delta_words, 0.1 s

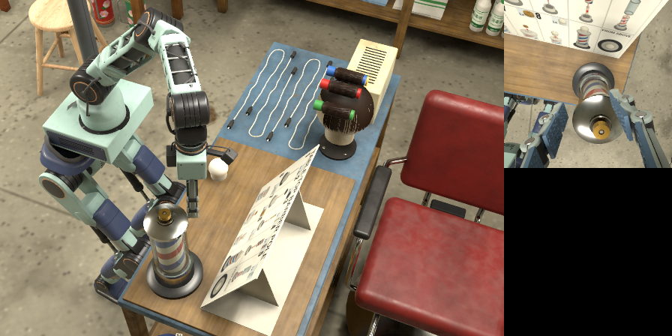R -122 1106 816, -5 100 0, 8 0 -100, 61. Base. Camera 1446, 1 77 63, 100 -1 0

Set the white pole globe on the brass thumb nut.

R right 14 down 8 away 21 ccw 16 tipleft 1 open 25 B500500500
